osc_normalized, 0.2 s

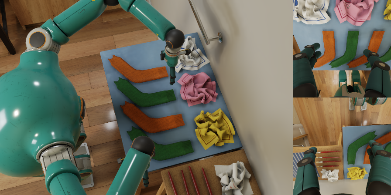R 336 -281 963, 0 0 -100, 0 100 0, 126, tips 0 -75 146, 12 74 147, -12 74 147. L 564 99 926, 0 0 -100, -5 -100 0, 110, tips 0 64 146, 12 -63 147, -12 -63 147. Base. Camera 228 -532 2180, 15 38 -91, 96 -27 5

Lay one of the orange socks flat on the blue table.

[0.000, 0.000, 0.000, 0.000, 0.000, 0.000, -1.00, 0.000, 0.000, 0.000, 0.000, 0.000, 0.000, 0.000, 0.000, 0.000, -0.091, -0.039, -0.014, 0.000, -0.002, -0.111, -0.49, 0.000, -0.036, 0.002, 0.000, 0.057, 0.000, 0.000, 0.057, 0.000, 0.000, 0.000, 0.000]
